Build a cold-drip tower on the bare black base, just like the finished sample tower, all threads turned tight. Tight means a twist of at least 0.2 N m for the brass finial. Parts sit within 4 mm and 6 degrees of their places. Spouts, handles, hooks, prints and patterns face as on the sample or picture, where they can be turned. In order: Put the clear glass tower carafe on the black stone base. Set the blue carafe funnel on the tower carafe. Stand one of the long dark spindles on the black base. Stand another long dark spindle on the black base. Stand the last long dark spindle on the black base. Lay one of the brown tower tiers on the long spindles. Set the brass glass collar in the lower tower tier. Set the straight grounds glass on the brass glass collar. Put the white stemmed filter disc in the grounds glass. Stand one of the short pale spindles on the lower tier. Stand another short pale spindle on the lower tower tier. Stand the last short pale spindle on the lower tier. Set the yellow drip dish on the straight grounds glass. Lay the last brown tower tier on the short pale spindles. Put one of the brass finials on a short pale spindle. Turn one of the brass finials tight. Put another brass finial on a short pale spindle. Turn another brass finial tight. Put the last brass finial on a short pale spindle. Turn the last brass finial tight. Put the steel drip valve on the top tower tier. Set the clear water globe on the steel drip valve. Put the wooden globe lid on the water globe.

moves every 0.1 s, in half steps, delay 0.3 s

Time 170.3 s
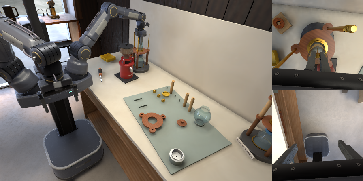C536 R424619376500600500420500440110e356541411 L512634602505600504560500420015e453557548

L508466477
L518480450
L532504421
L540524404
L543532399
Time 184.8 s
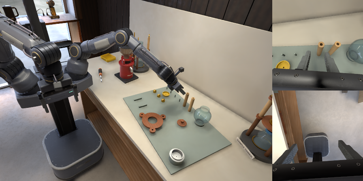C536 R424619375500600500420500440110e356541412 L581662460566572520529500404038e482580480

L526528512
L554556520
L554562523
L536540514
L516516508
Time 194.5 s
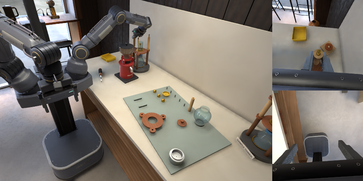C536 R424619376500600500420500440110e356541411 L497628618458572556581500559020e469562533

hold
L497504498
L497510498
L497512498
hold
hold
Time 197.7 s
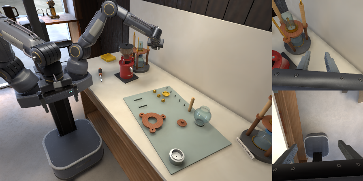C536 R424619375500600500420500440110e356541411 L543624543520568571596500472038e461548506

L546544399501538498500
L546544403501536498500
L546544403501534498500
L544544405501534498500
L543544404501536498500
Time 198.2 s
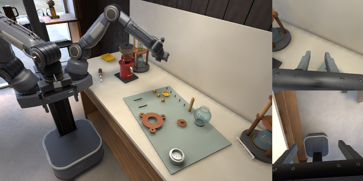C536 R424619375500600500420500440110e356541412 L556636517543567561582500442038e467553498

L542546401501536498500
L541544403501536498500e527542470
L544544402501536498500
L545546400499536497500
L543546399499536497500
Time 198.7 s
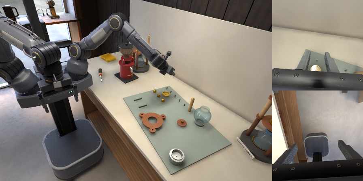C536 R424619375500600500420500440110e356541412 L568648491561565545559500420038e474563488

L539544402499536497500
L539546402499536497500
L541548403499536497500
L540552404500536496500
L529542426499530497500
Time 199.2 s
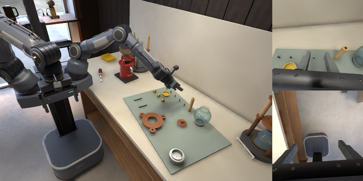C536 R423619375500600500420500440110e356541412 L580661464573564523530500405038e480578480

L514520464
hold
hold
hold
L497498501
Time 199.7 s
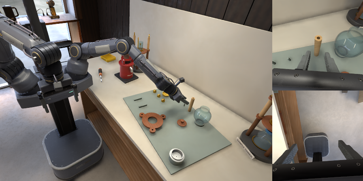C536 R424619376500600500420500440110e356541412 L587670449577563509511500401038e484589476

L502502501
L529524502
L558548506
L559552512
L541534510
L518512505501502498500
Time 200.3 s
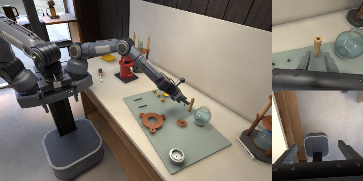C536 R423619375500600500420500440110e356541412 L591673449577563509511500401038e487601477

L502502504
hold
L497498501500500500462
L497496501
hold
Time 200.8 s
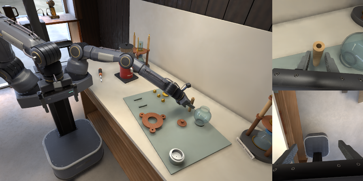C536 R423619375500600500420500440110e356541412 L599680451577563508511500401038e488614477

hold
hold
hold
hold
L496484500
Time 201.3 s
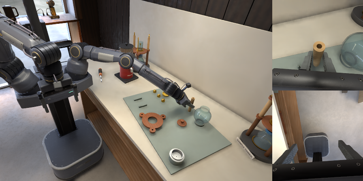C536 R424619375500600500420500440110e356541412 L599680451577563508511500401019e488614477

L497470501
L497462501
L494464501
L494462501
L497464501
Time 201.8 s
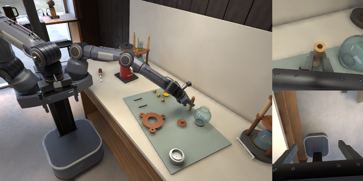C536 R424619375500600500420500440110e356541412 L599676451577563508511500401019e488610478

L497478501
hold
hold
hold
hold
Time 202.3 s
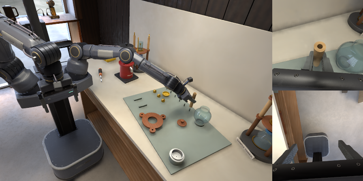C536 R424619375500600500420500440110e356541412 L599670451577563508511500401019e488605478

L481462526500484500500
L465430554500468500500e489420510
L454416572501462498500e485406516
L445430581500462500500
L442438586500462500500
L442442586500460500500
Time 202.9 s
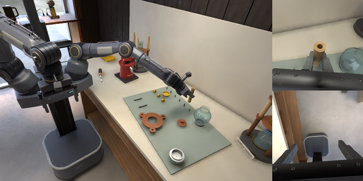C536 R423619375500600500420500440110e356541412 L594659460575563522528500404019e486591480

L439444591500458500500
L438448589500460500500
L436448592500460500500
L438448593502460501500
L436450592502462501500
